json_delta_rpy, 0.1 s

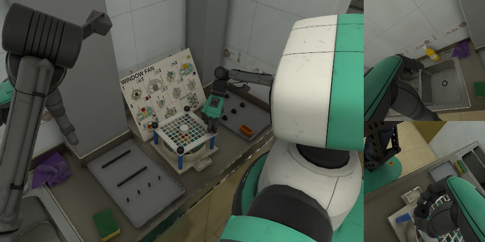R 336 -419 917, 0 1 -100, -12 99 1, 20, tips 14 28 124, 24 62 125, 6 63 125, -10 43 56, -22 42 51. L 424 173 1387, 0 0 -100, -100 0 0, 96, tips 15 12 123, 21 -106 124, 4 -106 125, -13 -107 122, -28 -104 102. Base. Camera 59 356 1719, 35 -64 -69, -87 -49 1

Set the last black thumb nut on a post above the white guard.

{"right": {"position": {"x": 0.4, "y": -1.0, "z": -2.3}, "grip": 0.05}}
